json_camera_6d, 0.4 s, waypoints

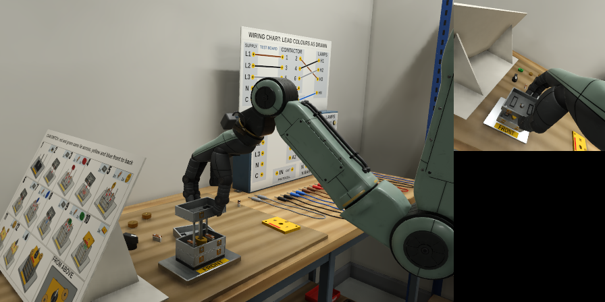R -44 107 769, -15 99 7, -68 -15 72, 55, tips 19 19 149, 30 93 150, 8 94 150, -13 52 68. Base. Camera 399, 2 -98 -19
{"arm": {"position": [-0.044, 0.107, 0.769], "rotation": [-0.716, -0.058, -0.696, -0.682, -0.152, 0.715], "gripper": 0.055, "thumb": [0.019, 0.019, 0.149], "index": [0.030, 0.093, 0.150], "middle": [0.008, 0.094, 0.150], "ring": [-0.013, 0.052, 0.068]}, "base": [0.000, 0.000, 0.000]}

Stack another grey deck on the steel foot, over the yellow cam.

{"arm": {"position": [-0.044, 0.146, 0.776], "rotation": [-0.716, -0.059, -0.696, -0.682, -0.152, 0.715], "gripper": 0.040, "thumb": [0.021, 0.034, 0.147], "index": [0.029, 0.084, 0.149], "middle": [0.008, 0.089, 0.149], "ring": [-0.013, 0.052, 0.068]}, "base": [0.000, 0.000, 0.000]}
